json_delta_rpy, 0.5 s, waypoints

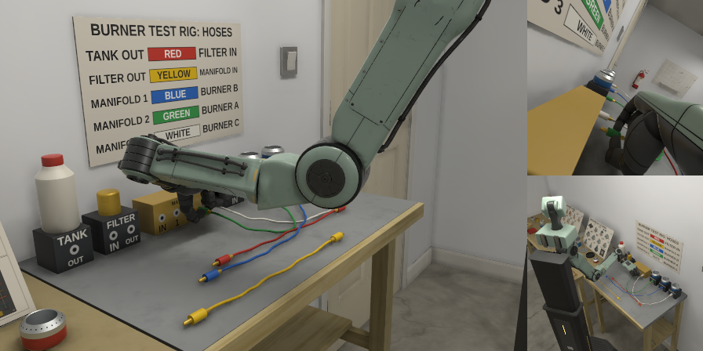R 518 -339 27, -6 -37 -93, -58 -74 34, 0, tips 22 41 128, 25 67 130, 8 54 76, -13 51 68. Base. Camera 304 675 383, 8 -96 -25, -100 -8 -2

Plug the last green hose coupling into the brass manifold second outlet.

{"arm": {"position": {"x": 7.6, "y": -5.3, "z": -1.7}, "rotation": {"roll": 0.0, "pitch": 0.0, "yaw": -1.8}, "thumb": {"thumb_x": 4.0, "thumb_y": 23.4, "thumb_z": -13.3}, "index": {"index_x": 4.8, "index_y": -22.8, "index_z": -15.3}, "middle": {"middle_x": 0.0, "middle_y": 0.1, "middle_z": 0.0}, "ring": {"ring_x": 0.0, "ring_y": 0.0, "ring_z": -0.1}}}
